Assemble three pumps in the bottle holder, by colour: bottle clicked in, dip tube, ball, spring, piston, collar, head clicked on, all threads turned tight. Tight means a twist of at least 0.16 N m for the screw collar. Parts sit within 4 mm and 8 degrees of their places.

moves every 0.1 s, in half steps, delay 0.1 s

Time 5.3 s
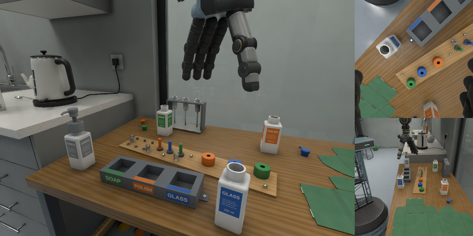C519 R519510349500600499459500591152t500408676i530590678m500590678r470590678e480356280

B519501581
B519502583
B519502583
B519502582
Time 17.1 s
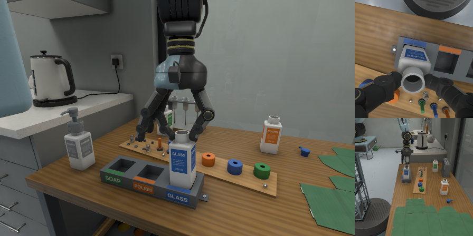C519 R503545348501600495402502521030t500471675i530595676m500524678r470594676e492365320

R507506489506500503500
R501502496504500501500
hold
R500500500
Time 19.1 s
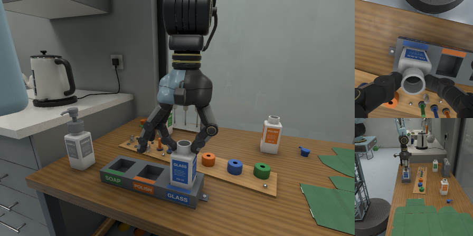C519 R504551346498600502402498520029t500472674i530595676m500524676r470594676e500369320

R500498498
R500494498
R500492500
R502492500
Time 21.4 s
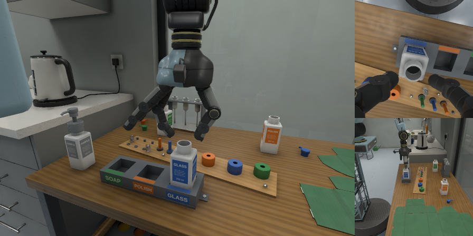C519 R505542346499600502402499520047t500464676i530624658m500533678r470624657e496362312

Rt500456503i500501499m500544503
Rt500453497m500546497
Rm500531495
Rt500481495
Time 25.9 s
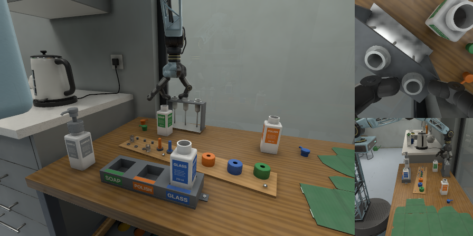C519 R497550468500600500401500484037t500468658i530624657m500529660r470623659e489427366

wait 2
R500500500t500504500m500497500r500502498
R500502500t500505500m500495500
Rm500495500
Rt500504500m500495500
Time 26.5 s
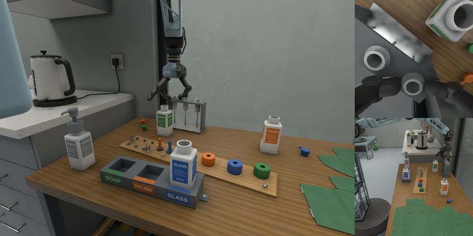C519 R497551468500600500401500484032t500471658i530624657m500526660r470622660e489427366

Rm500495500
Rt500499500m500495500
Rt500500499m500497499
Rt500503498i500495504m500495497r500499500
Rt500506497i500493506m500492496r500496504
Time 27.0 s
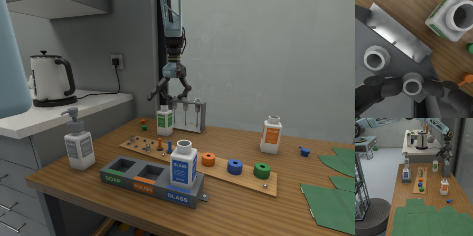C519 R497550468500600500401500484026t500472659i530624657m500521660r470622660e489427366

R500496500i500492506m500492496r500493505
R500472500t500507497i500492506m500490496r500493505
R500440500i500492506r500492506
R500404500i500492505r500492505
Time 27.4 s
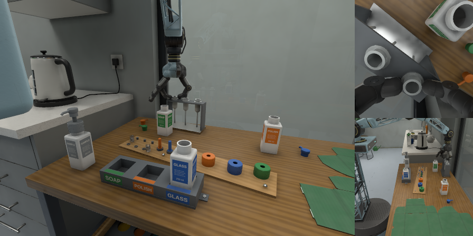C519 R497549468500600500401500484026t500473658i530616664m500522660r470614666e489426365

R500382500t500507497i500492505
R502372500i500492505r500497502
R503378492i500492505r500495503
R502408457i500492505
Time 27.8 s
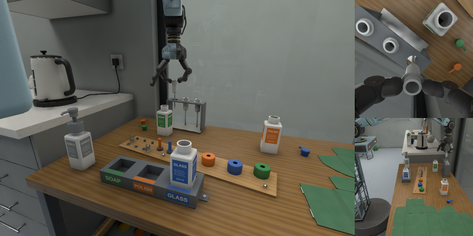C519 R497527468500600500401500484025t500473658i530606671m500521660r470606671e488413361

R503446417500502502500i500493503r500497501
R507476386500504502500r500498501
R509490376498506500500i500497501r500498501
R509500372498506500500i500498501r500496502
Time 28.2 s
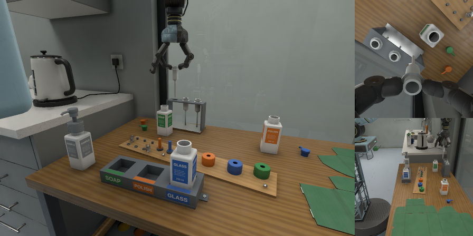C519 R498513453500600501401500485025t500473658i530597675m500521660r470601674e491393349

R507502372498506500500
R509500370
R509500372498504500500
R507500372498506502500
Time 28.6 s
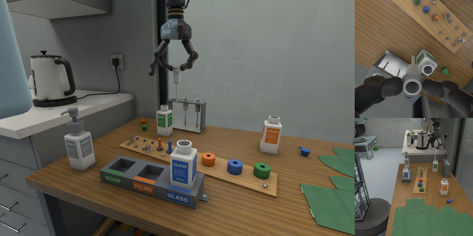C519 R500513424500600501401501489025t500473658i530595676m500521660r470598675e492372329

R507500372498506502500r500498500
R509498372498506500500
R509500372498506500500r500498501
R507500372
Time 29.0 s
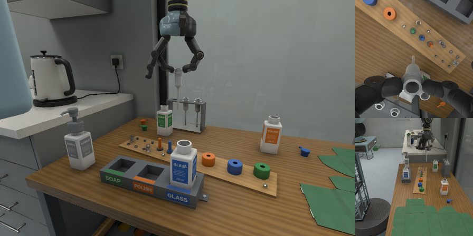C519 R501513400500600501400500493025t500473658i530595676m500521660r470596676e491362317

R509500372496504501500
R509500372496506501500
R509500374498506500500
R509498376498506500500
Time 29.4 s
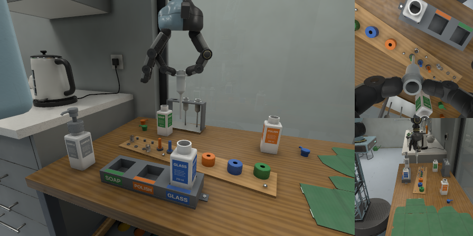C519 R503513374500600501400500496025t500473658i530595676m500521660r470595676e489353302

R508500382498506500500
R505508406
R504514439498502500500
R502510471
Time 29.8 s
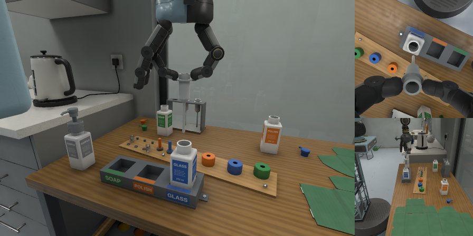C519 R504513350500600501400500500025t500473658i530595676m500521660r470595677e485347289

R501504492
R500500500
hold
hold
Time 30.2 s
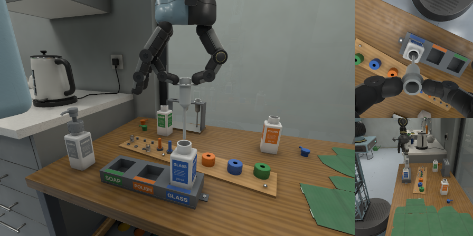C519 R504515346500600500400500500025t500473658i530595676m500521660r470595677e485347288

hold
R500516500
R500536500502500500500
R500554502
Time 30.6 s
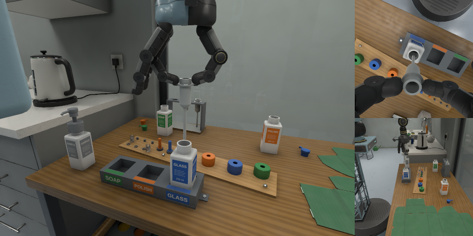C519 R504516346500600500400500500025t500473658i530595676m500521660r470595677e486347289

R500562500e526530555
R498566500e524534561
R500564500e520534560
R500556500e517532552
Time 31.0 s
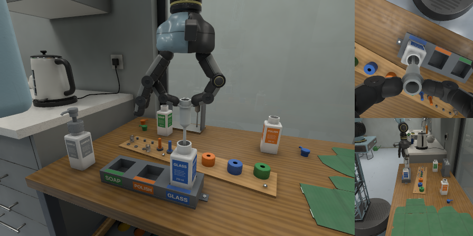C519 R504528346500600501400500500025t500473658i530595676m500521660r470595677e492353300

R500544498e512526541
R500524498e505514524
Re499504508
R500498500
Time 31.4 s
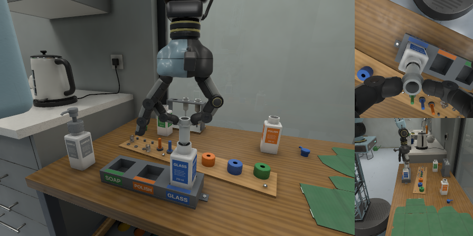C519 R504538346500600501400500500025t500473658i530595676m500521660r470595677e495359308

hold
hold
R500500500
hold
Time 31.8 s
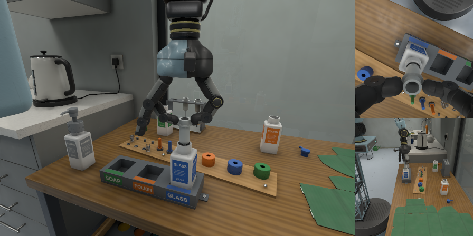C519 R504537346500600501400500500025t500473658i530595676m500521660r470595677e494359309

hold
R500504498
R499508496
R500508498
hold
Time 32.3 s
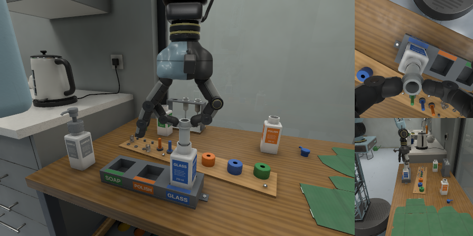C519 R504538346500600501400500500025t500473658i530595676m500521660r470595677e495359309

R500502500
R500502500
R500504502
R500506502
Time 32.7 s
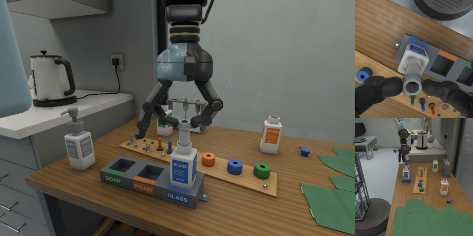C519 R504539346500600501400500500025t500473658i530595676m500521660r470595677e495360310

R500516502
R500526500
R500532500
R500530500
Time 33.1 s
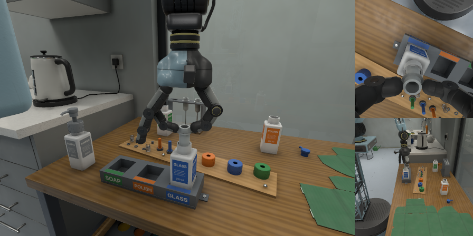C519 R504543346500600501400500500025t500473658i530595676m500521660r470595677e496362313

R500530500
R500528500
R500520500
hold
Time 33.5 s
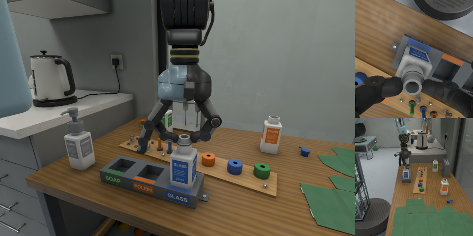C519 R504549346500600501400500500025t500473658i530595676m500521660r470595677e497367319

hold
Rt500505498m500492496
R500502500t500502499m500497499
Rt500499500m500501500
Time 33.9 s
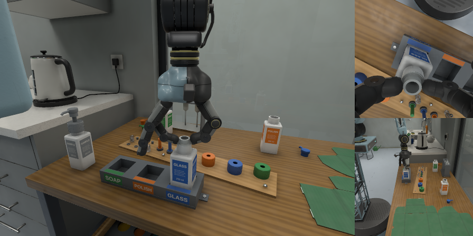C519 R504550346500600501400500500025t500473658i530595676m500521660r470595677e497367320

hold
Rt500498500
Rm500502500
Rt500496500m500504500
R500496500t500496500i500510495m500508500r500510495
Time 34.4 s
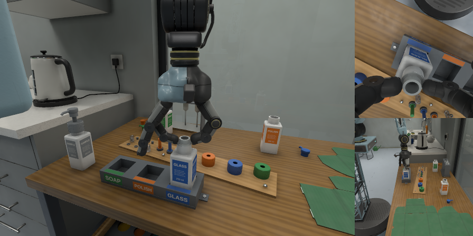C519 R504550346500600501400500500027t500471658i530595676m500522660r470595677e497367320

R500474500t500498500i500517491m500507500r500517491
R508450499i500517490m500503500r500517490
R542442500i500516489r500514490e510464438
R579452503i500514490r500511492
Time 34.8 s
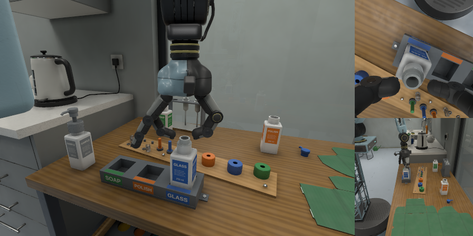C519 R505545346500600501400500500037t500469658i530609669m500529660r470610669e496364315

R606470506i500510492r500511491
R618482504i500506495
R617496502
R616510504t500501500r500502498
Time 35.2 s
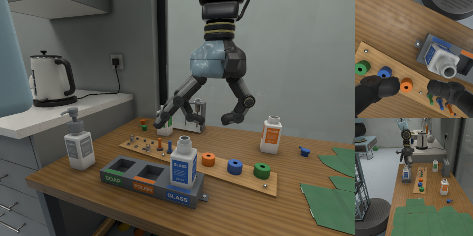C519 R527537347500600501400500500037t500469658i530623658m500529660r470623658e510363302

R603538504
R591564504
R573588502
R559600502
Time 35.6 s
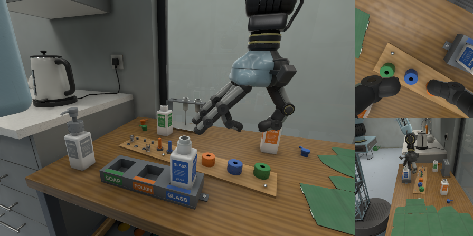C519 R546544348499600501400499500036t500469658i530624657m500529660r470624657e521371302

R549600501500500498500
R543590502
R533568502
R522546501
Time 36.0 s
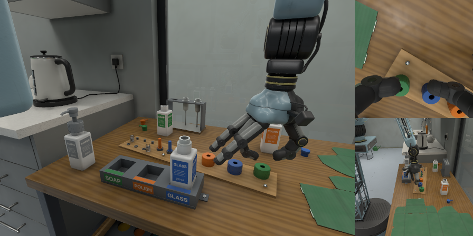C519 R557564348499600500400499500036t500469658i530624657m500529660r470625657e534388308

R510522501e502518518
hold
R498500500
R498500500
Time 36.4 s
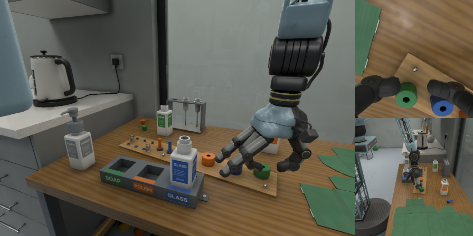C519 R560570348500600500400500500036t500469658i530624657m500529660r470625657e537393311

hold
hold
hold
hold
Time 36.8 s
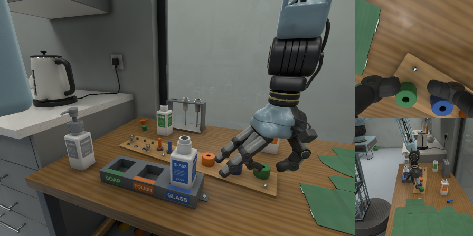C519 R560570348500600500400500500036t500469658i530624657m500529660r470625657e536393312

R498520500t500503500m500497500
R496542499t500505500m500495500
R496552499m500495500
R498546500t500504500m500495500
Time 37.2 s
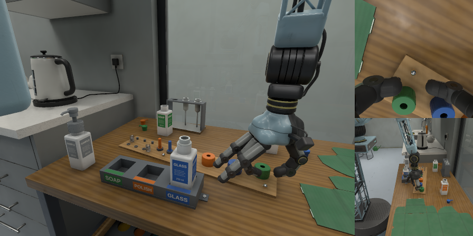C519 R559576348500600500400500500030t500472658i530624657m500526660r470625657e537397313

R500536500m500496500
R500526500t500503500
Rt500500499m500498499r500499501
Rt500502498i500495504m500495498r500495504
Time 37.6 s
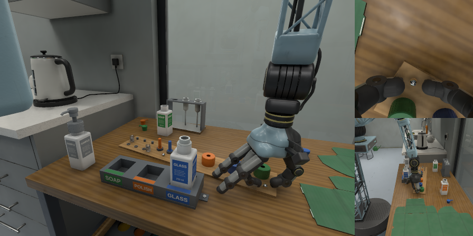C519 R559583348500600500400500500023t500475658i530624657m500521660r470625657e539403317

Rt500499499i500500499m500500501r500501500
R500500500t500502499i500499500m500498499r500500501
Rt500501501i500503497m500502501r500503498
Ri500502499
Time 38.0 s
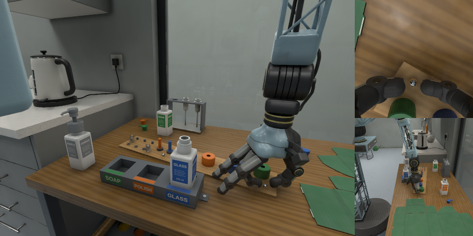C519 R559583348500600500400500500020t500476657i530622658m500519659r470624657e539403317

Ri500501500
Ri500501500
Rt500502500m500499500
R500502500t500505500m500495500
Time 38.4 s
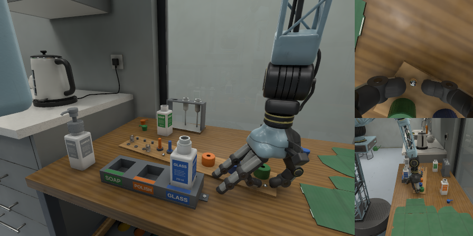C519 R559583348500600500400500500020t500477658i530625656m500520660r470625657e539403317

Rt500505500
Rt500504500m500495500
Rt500504500m500495500
Rm500495500
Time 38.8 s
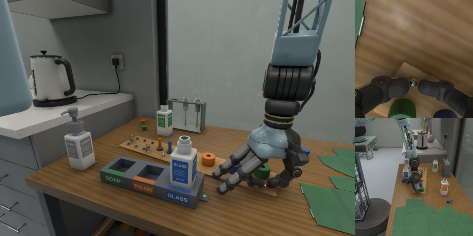C519 R559583348500600500400500500010t500482658i530624657m500515660r470625657e539404317

Rt500504500m500495500
Rt500504500m500495500
Rt500500499m500499499
Rt500501498i500498501m500496497r500498502
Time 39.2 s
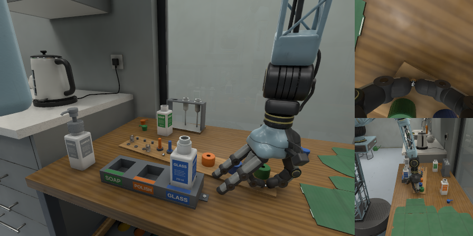C519 R559583348500600500400500500004t500484659i530624658m500512661r470625657e539404317

Rt500502497i500494505m500495496r500493506
Rt500503498i500492506m500495497r500491507
R500498500i500494504m500495498r500492507
R500490500i500497502r500492506
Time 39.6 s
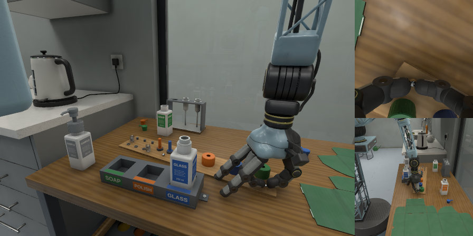C519 R559583348500600500400500500005t500483658i530613667m500511660r470617663e539404317

R498474500r500492506
R490448499
R480424499i500503498
R467402498
